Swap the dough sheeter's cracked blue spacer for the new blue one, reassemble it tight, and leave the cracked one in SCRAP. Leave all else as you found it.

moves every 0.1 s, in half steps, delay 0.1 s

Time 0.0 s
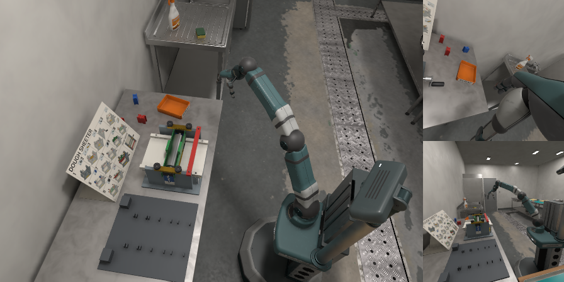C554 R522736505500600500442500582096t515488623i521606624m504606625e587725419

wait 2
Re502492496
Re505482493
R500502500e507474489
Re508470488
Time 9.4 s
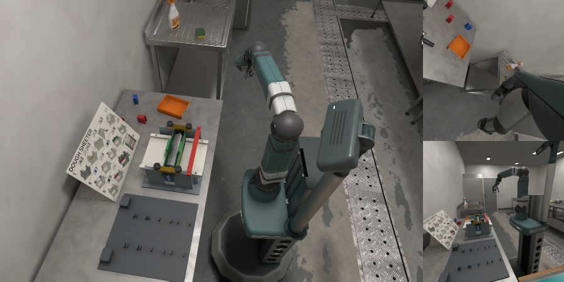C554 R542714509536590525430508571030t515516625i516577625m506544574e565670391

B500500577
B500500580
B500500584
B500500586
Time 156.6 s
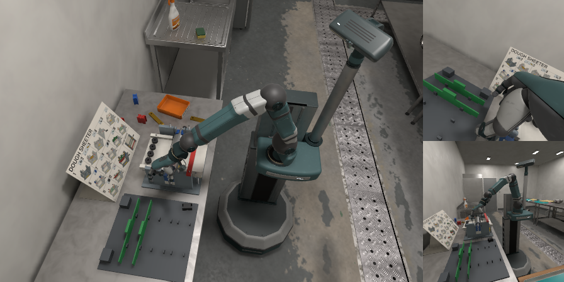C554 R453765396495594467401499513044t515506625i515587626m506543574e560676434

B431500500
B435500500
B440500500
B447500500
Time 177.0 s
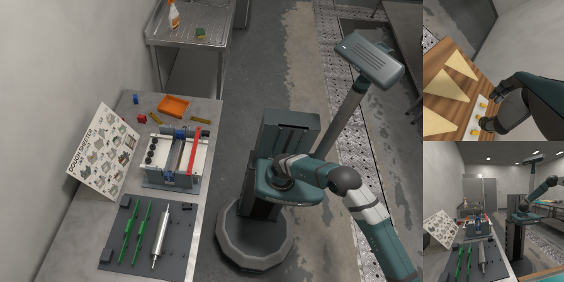C554 R656765248470587462586508450042t515519624i521575625m504575625e609692357

B447500499
B442500499
B437500500
B433500500
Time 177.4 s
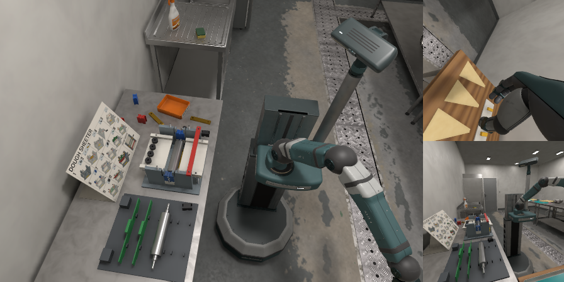C554 R659765269470587462586508450042t515519624i521575625m504575625e612692378

R501498503 B430500500
B427500499
B426500499
B427500499
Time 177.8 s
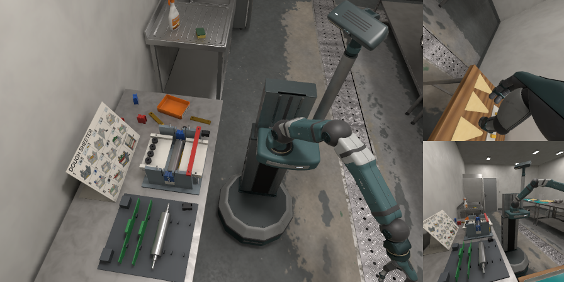C554 R663765298470587462586508450042t515519624i521575625m504575625e616692407

B427500500
B429500500
B431500500
B436500499
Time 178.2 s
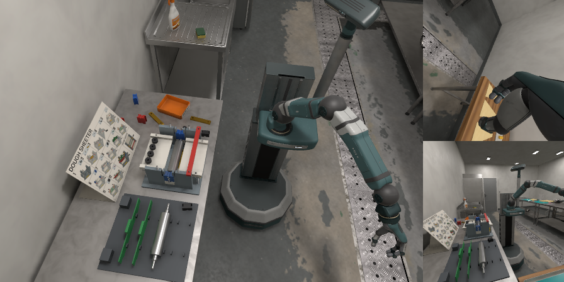C554 R667765328470587462586508450042t515519624i521575625m504575625e620692437

B440500499
B445500499
B451500500
B458500500
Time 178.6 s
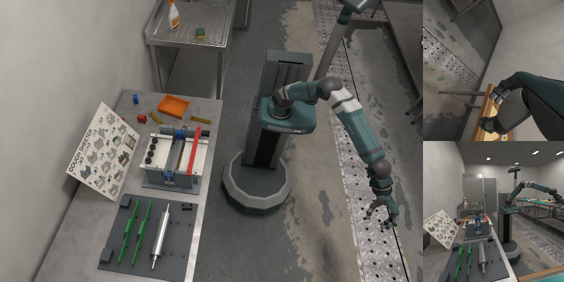C554 R670765354470587462586508450042t515519624i521575625m504575625e624692463

B465500500
B473500500
B481500500
B490500500
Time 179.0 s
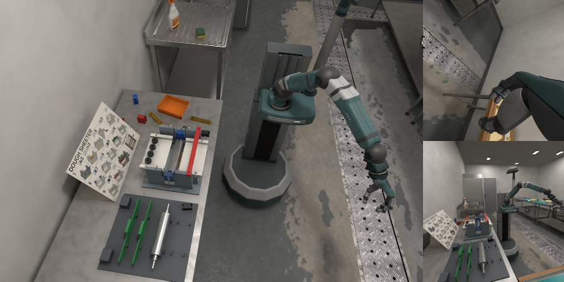C554 R672765369470587462586508450042t515519624i521575625m504575625e626692478

B497500498
B501500493
B502500485
B502500476
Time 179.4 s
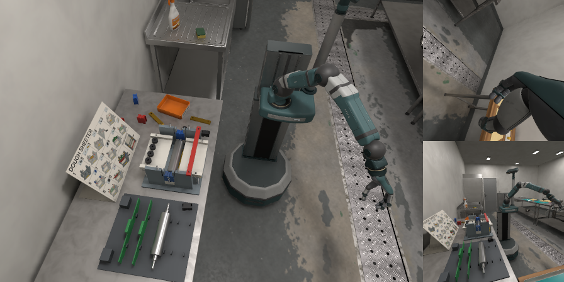C554 R671765371470587462586508449042t515519624i521575625m504575625e626692480

R497500501 B502500467
R496500498 B503500459
B504500451
B505500444
